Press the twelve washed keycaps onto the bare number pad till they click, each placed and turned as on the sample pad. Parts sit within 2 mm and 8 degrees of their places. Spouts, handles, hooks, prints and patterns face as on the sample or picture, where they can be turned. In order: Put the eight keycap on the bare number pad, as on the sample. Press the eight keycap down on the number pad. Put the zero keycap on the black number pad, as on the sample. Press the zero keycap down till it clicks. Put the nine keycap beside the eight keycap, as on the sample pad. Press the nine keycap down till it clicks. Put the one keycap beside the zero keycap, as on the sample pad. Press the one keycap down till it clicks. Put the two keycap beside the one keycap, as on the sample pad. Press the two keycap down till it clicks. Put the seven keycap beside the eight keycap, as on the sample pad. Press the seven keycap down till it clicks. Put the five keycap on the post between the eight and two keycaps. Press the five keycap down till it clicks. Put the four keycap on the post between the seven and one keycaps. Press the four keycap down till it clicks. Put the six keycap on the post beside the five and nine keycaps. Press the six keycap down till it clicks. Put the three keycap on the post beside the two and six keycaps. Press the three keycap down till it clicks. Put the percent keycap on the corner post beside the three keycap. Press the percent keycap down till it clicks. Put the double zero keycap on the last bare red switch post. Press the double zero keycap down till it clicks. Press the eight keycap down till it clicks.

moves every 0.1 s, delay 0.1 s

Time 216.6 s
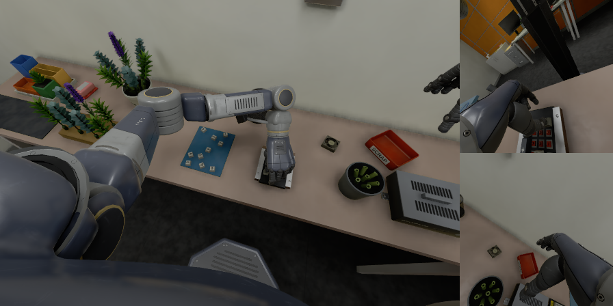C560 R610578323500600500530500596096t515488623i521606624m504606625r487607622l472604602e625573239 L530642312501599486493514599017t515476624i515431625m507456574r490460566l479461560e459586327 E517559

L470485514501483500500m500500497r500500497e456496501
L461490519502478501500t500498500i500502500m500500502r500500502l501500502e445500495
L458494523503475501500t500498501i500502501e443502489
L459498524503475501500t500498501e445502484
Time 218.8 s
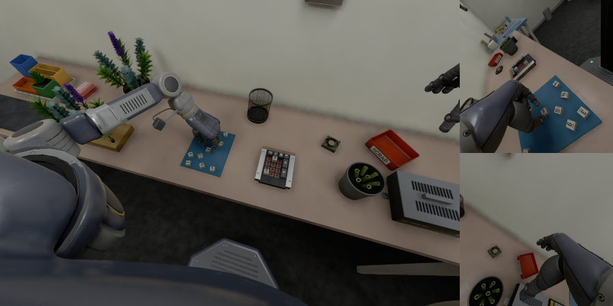C560 R610577323500600500530500596096t515488623i521606624m504606625r487607622l472604602e625573239 L480644342500600500408500539010t515471624i516436625m506456574r490460566l479461559e401588303 E517559

hold
L499502498500499500500
L498504497500498500500
L499506497
L500508498
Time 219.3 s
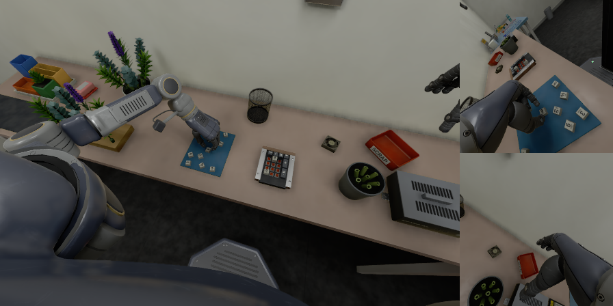C560 R610577323500600500530500596096t515488623i521606624m504606625r487607622l472604602e625573239 L480646341500600500407500537010t515471624i516436625m506456574r490460566l479461559e401589302 E517559

L500507499
L500505499
hold
hold
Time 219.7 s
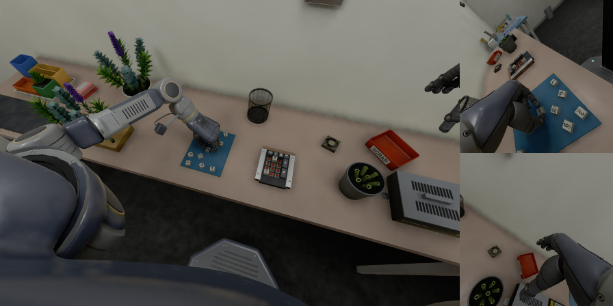C560 R610577323500600500530500596096t515488623i521606624m504606625r487607622l472604602e625573239 L480649341500600500407500537010t515471624i516436625m506456574r490460566l479461559e401590302 E517559

L499500499
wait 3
Lt500495500i500504500
hold
Li500504500
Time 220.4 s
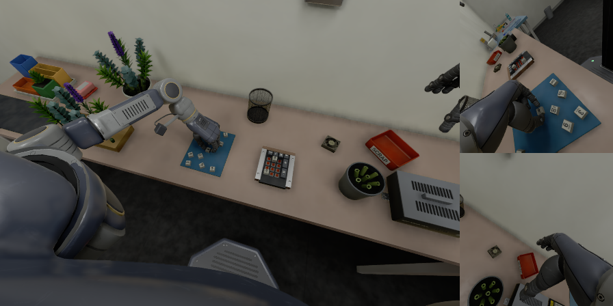C560 R610577323500600500530500596096t515488623i521606624m504606625r487607622l472604602e625573239 L480649341500600500407500537007t515469624i516437625m506456574r490460566l479461559e401591302 E517559

Lt500496500i500504500
Lt500499500i500502500
Lt500497499i500503499m500500498r500500498l500500499
L503494499500497499500t501495499i501505499m500500497r500500497l500500498
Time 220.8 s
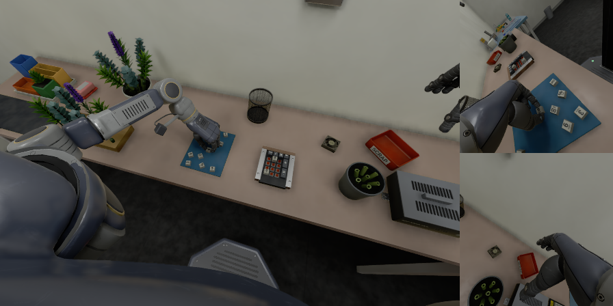C560 R610577323500600500530500596096t515488623i521606624m504606625r487607622l472604602e625573239 L480649341500600500407500537004t515467625i515440626m506456574r490460566l479461559e401591302 E517559

L508484498500493499500m500500497l501500497
L516479495500487499500t500495499m500500497r500499498l501499498e496493500
L527480493500478498500
L534484492500473497500
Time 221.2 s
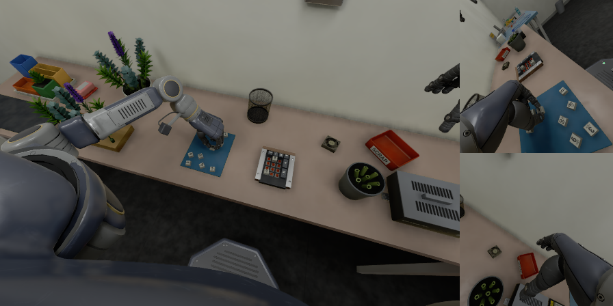C560 R610577323500600500530500596096t515488623i521606624m504606625r487607622l472604602e625573239 L485642340501600500403501523003t515466625i516440626m506456570r490459563l479460557e400589301 E517559

L535489491500472497500
L535492491500472498500
L536494491500471497500
L536496491500471497500
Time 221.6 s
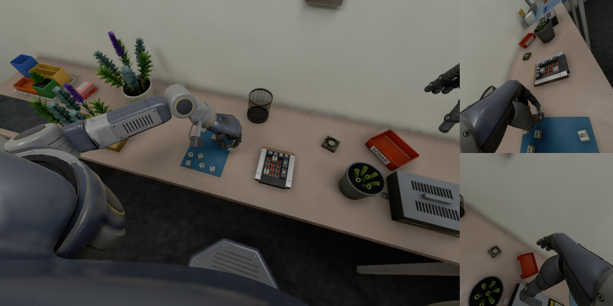C560 R610577323500600500530500596096t515488623i521606624m504606625r487607622l472604602e625573239 L501638337504600501402504481003t515466625i516440626m506456570r490459562l479460556e401590302 E517559

L536497491501472497500
L535498492502471497500
L535498492502471497500
L535499492502471498500
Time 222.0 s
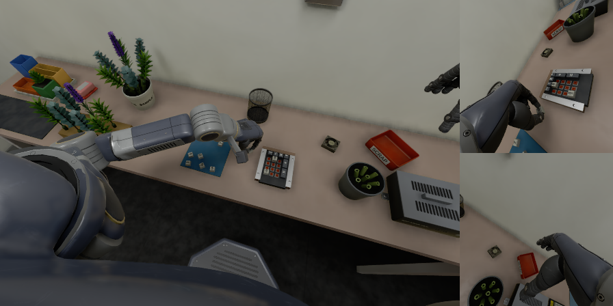C560 R610577323500600500530500596096t515488623i521606624m504606625r487607622l472604602e625573239 L517637333508600505419509442003t515466625i516440626m506456570r490459562l479460556e412600305 E517559

L535501492503471498500
L535504493503471499500e563519506
L535506493503471499500e566510507
L530507493503475499500e558505504
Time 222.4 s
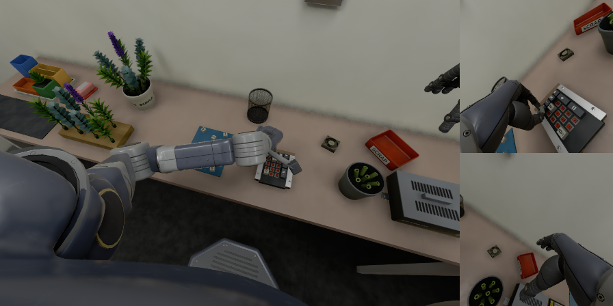C560 R609577323500600500530500595096t515488623i521606624m504606625r487607622l472604602e625573239 L533638330507599511451513414003t515466625i516440626m506456570r490459562l479460556e437612307 E517559

L521508493502482499500e541502500
L511506496501490499500
L503502499501496500500
hold
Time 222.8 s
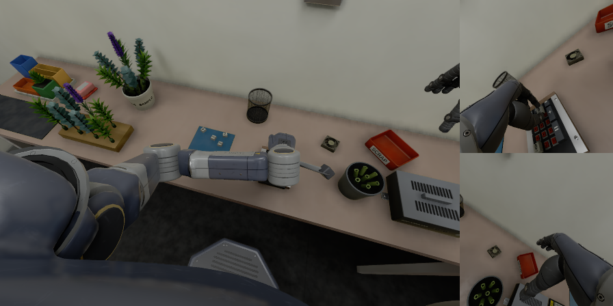C560 R609577323500600500530500596096t515488623i521606624m504606625r487607622l472604602e624573240 L541640328505599515472516405003t515466625i516440626m506456570r490459562l479460556e455613308 E517559

Lt501496499m500500499r500500499l500500499
hold
hold
L498503499500499500500
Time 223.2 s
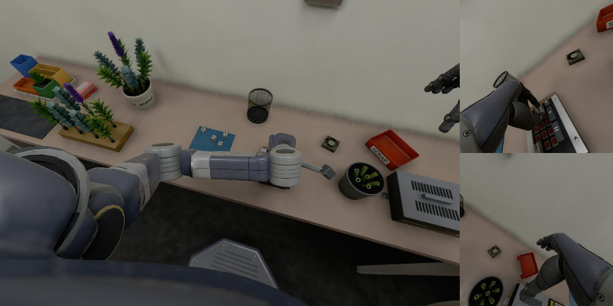C560 R609577323500600500530500596096t515488623i521606624m504606625r487607622l472604602e625573239 L541641329504599515473516405003t515466625i516440626m506456569r490459562l479460556e456613308 E517559

L498507499500497500500
L498506499
L499503499
hold
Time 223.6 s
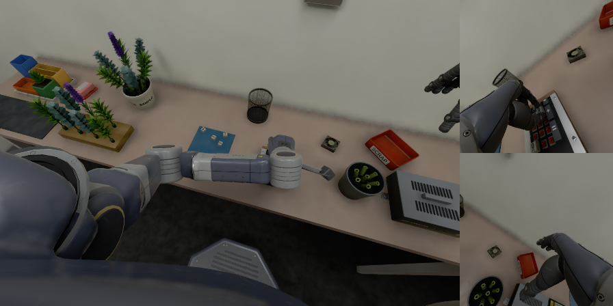C560 R609577323500600500530500596096t515488623i521606624m504606625r487607622l472604602e625573239 L541643328504599516475516404003t515466625i516440626m506456569r490459562l479460556e456614307 E517559

hold
L498500500
hold
Lt501497499i500503499
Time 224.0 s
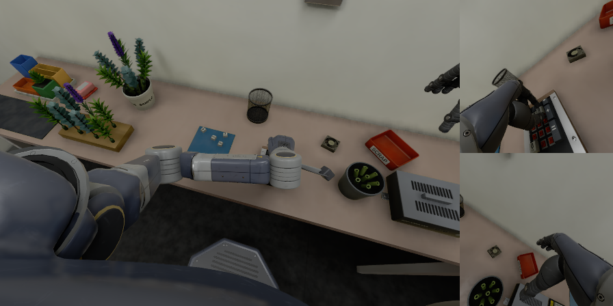C560 R609577323500600500530500596096t515488623i521606624m504606625r487607622l472604602e625573240 L541643329503599515475516404003t515466625i516440626m506456569r490459562l479460556e456614307 E517559

L499499499t500499500i500501500
Lt500501500i500499500
Lt500502500i500498500
Lt500503500i500496500
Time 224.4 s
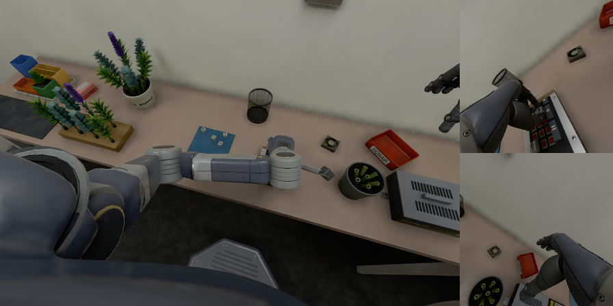C560 R609577323500600500530500596096t515488623i521606624m504606625r487607622l472604602e625573239 L541643328504599515475516404005t515468625i516440626m506456569r490459562l479460556e456614307 E517559

Lt500504500i499495500
Lt500511500i499489500m500500502r500500502l500500502
Lt500512500i499488500m500501503
Lm500501503
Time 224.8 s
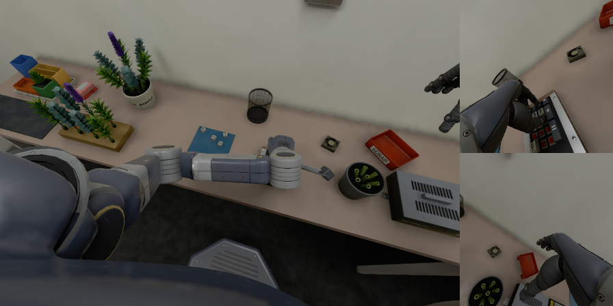C560 R609577323500600500530500596096t515488623i521606624m504606625r487607622l472604602e625573239 L541643329504599515475516404013t515473625i515434626m506456569r490459562l479460556e456614307 E517559

Li500495499m500500502r500500502l500500502
Lm500500502
hold
Lr500501501l500501501
L499495500
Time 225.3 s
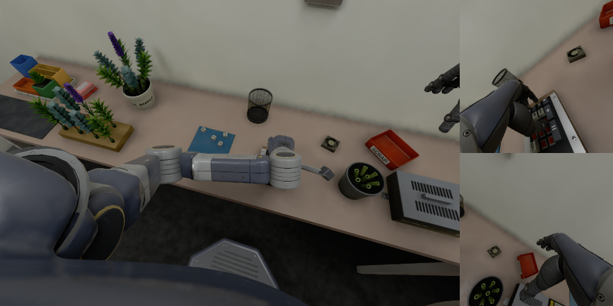C560 R609577323500600500530500596096t515488623i521606624m504606625r487607622l472604602e625573239 L541643329504599515475516404026t515482625i515425625m506457573r490459565l478460559e456614307 E517559

L499490503
L500488510500501499500
L500489515500502499500
L499494514
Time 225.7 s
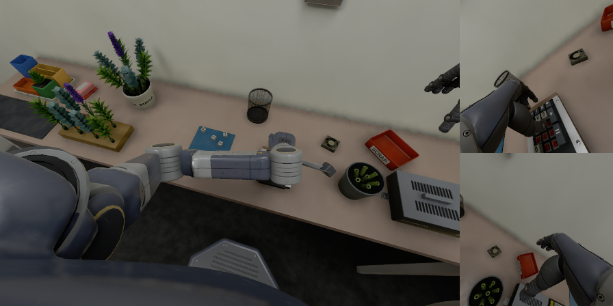C560 R609577323500600500530500596096t515488623i521606624m504606625r487607622l472604602e625573240 L541640331504599515475516405027t515482625i515424625m506457574r491460566l478461560e456613308 E517559

L500499510501501500500
hold
L499500501
hold
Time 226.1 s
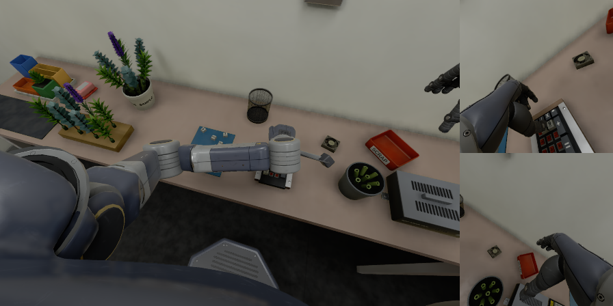C560 R609577323500600500530500596096t515488623i521606624m504606625r487607622l472604602e625573239 L542639335504599516473516405027t515482625i515424625m506457574r491460566l478461560e456612309 E517559

hold
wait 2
L500503499
L500506499
L500508499
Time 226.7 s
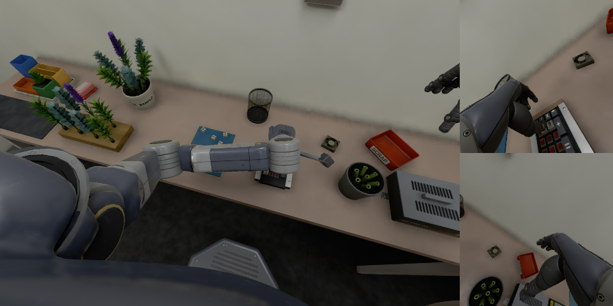C560 R609577323500600500530500596096t515488623i521606624m504606625r487607622l472604602e625573239 L542639335504599516473517405027t515482625i515424625m506457574r491460566l478461560e456612309 E517559

L499508499e498500500
L499509499
L498512499
L498516499t501500500
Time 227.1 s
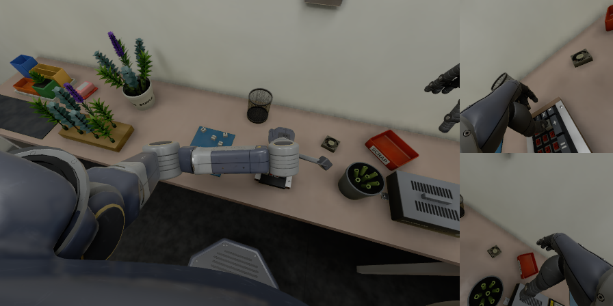C560 R609577323500600500530500596096t515488623i521606624m504606625r487607622l472604602e625573240 L542642336505599516473517405026t514482625i515424625m506457574r491460566l478461560e455612309 E517559

L498519501
L498521502
L498522502t502503501
hold
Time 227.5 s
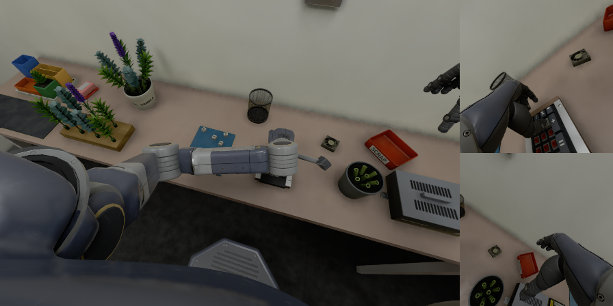C560 R610577324500600500530500596096t515488623i521606624m504606625r487607622l472604602e625573241 L543643336506599515473516405024t514479623i515424625m506457574r491460566l478461560e455613310 E517559

Lt502505502
Lt503505502
Lt503506503
L499518503t502502502i500503500
L499506503t501492502i500511500
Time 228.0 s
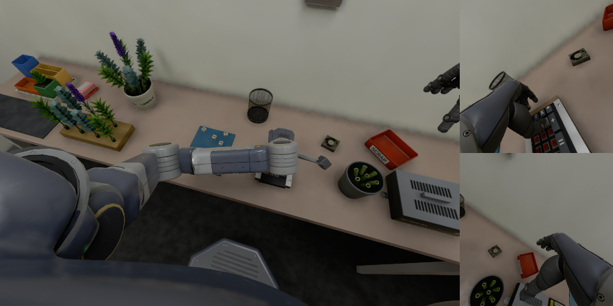C560 R610577323500600500530500596096t515488623i521606624m504606625r487607622l472604602e625573241 L543643336506599514473515405023t514479623i515424625m506457574r491460566l478461560e455613310 E517559

L497492503t501498501i500506500
L489484506502500500500t501498500i500502500m500500499r500500499l501500499e492495505
L478481507501502500500t500497499i500503499m500500498r500499498l501499498
L460485510499504500500i500503500m500500497r500500497l501500497
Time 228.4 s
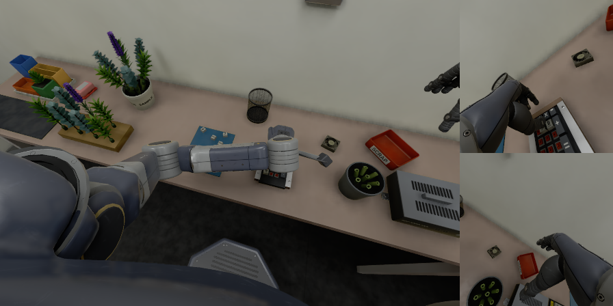C560 R609578323500600500530501596096t515488623i521606624m504606625r487607622l472604602e624573239 L540640336504599514473515405017t515476624i515431625m506457574r491460565l479461559e453612309 E517559

L447490515497505501500t500499501i500502501m500500502r500500501l500500501e450502490
L442495519496505502500t500498501i500502501e447500486
L441500520495505502500t500497501i500503500e448499481
L442504520495505502500t500496499i500505499m500499500l500499500e451498477
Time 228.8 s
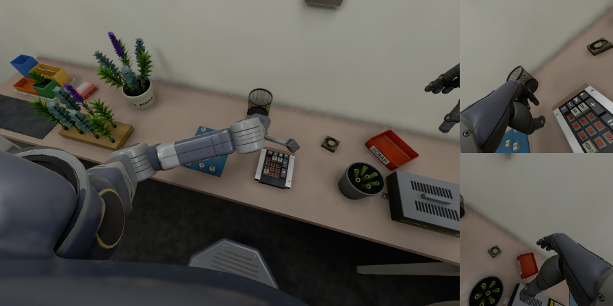C560 R609577323500600500530500596096t515488623i521606624m504606625r487607622l472604602e625573240 L523636342504599511467512406014t515474624i515433626m506457573r491460564l479461558e434613306 E517559

L442506520496505502500t500499500i500501500m500499500l500500501e455496475
L443511519496505502500l500500501e459494474
L446514518496504502500l500501500e466493476
L460517513497503501500e478495481
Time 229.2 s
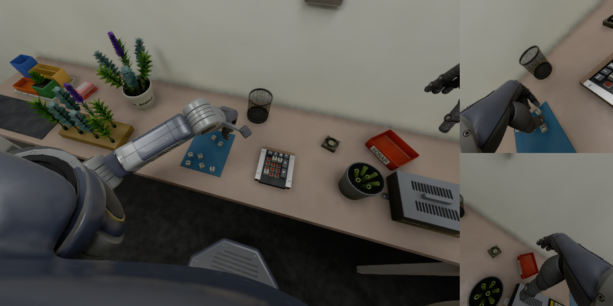C560 R610577323500600500530500596096t515488623i521606624m504606625r487607622l472604602e625573239 L495639351501600503458504409010t515471624i515436626m506456574r491460566l479461560e414611294 E517559

L478516507t500499500
L491510503
L498503500500500501500
hold
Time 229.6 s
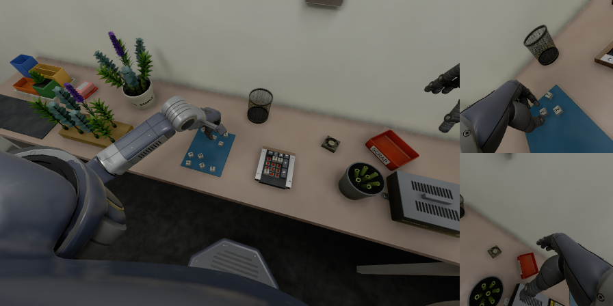C560 R610577323500600500530500596096t515488623i521606624m504606625r487607622l472604602e625573239 L484645355501600500456501410010t515471625i515435626m506456574r491460566l479461559e408610288 E517559

hold
hold
L499502499
L500504499
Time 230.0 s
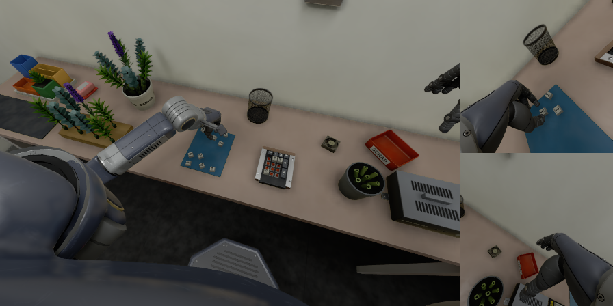C560 R610577323500600500530500596096t515488623i521606624m504606625r487607622l472604602e625573239 L484645355500600500456500410010t515471625i515435626m506456574r491460566l479461559e408610288 E517559

L500506499
L500508499
L499507499
L499505499
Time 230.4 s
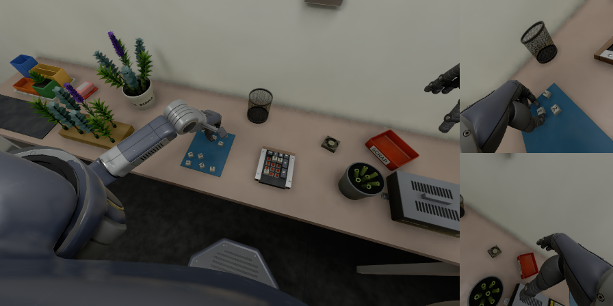C560 R610577323500600500530500596096t515488623i521606624m504606625r487607622l472604602e625573239 L484648355500600500456500410010t515471625i515435626m506456574r491460566l479461559e408611287 E517559

hold
hold
hold
Lt500495500i500506500
hold
